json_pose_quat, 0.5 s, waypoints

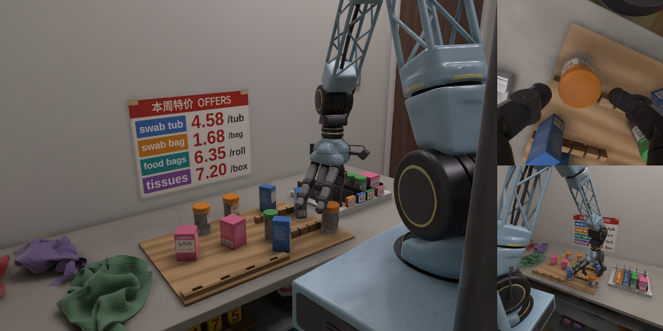R 478 -218 114, -1 3 -100, -25 97 3, 63, tips 0 -44 176, 30 125 157, 0 42 178, -30 122 159. Camera -156 552 499, 76 -58 -28, -61 -79 -4
{"arm": {"position": [0.478, -0.218, 0.114], "rotation": [0.002, 0.126, -0.992, -0.015], "gripper": 0.063, "thumb": [0.000, -0.044, 0.176], "index": [0.030, 0.125, 0.157], "middle": [0.000, 0.042, 0.178], "ring": [-0.030, 0.122, 0.159]}}

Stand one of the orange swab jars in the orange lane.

{"arm": {"position": [0.477, -0.218, 0.096], "rotation": [0.000, 0.123, -0.992, -0.016], "gripper": 0.064, "thumb": [0.000, -0.045, 0.176], "index": [0.030, 0.124, 0.157], "middle": [0.000, 0.043, 0.178], "ring": [-0.030, 0.126, 0.156]}}
